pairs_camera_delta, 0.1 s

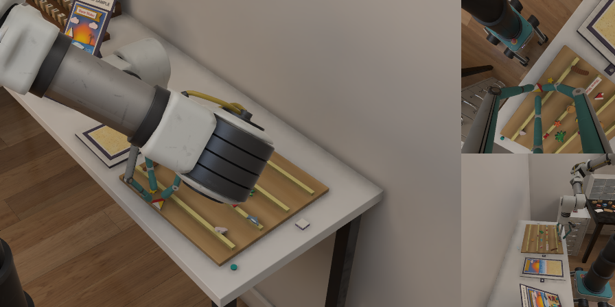R -147 75 1270, 0 77 64, 68 -47 56, 21, tips 0 -17 200, 14 9 199, -15 8 200. Base. Camera 925, 0 -76 -65

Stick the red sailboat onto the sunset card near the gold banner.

position x=+1 y=+3 z=+3 rotation rx=-0.1 ry=-0.1 rz=+0.0 grip=+1 thumb thumb_x=+0 thumb_y=+0 thumb_z=+0 index index_x=+0 index_y=+0 index_z=+0 middle middle_x=+0 middle_y=+0 middle_z=+0 | base forward=+0 left=+0 turn_left=+0.0
